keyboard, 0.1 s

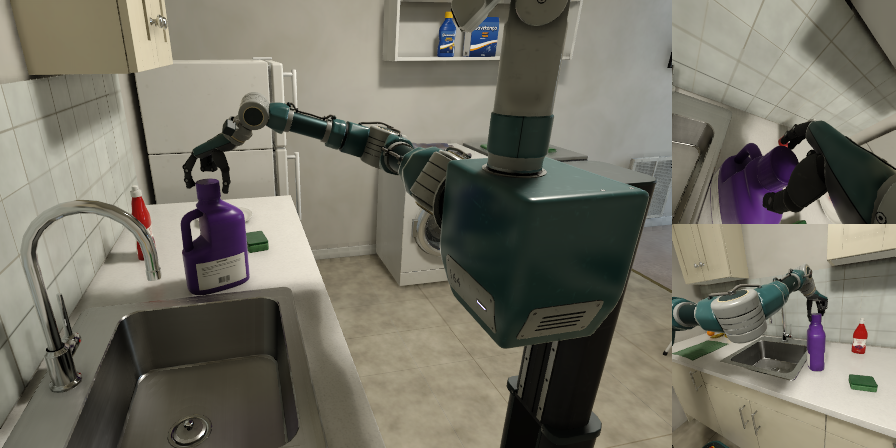R -318 311 1024, -13 99 1, -98 -13 17, 75, tips 15 2 124, 24 92 125, 6 92 125, -10 40 65, -22 39 59. Camera 759, 0 38 93, 100 0 0

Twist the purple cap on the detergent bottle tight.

> q7 x1
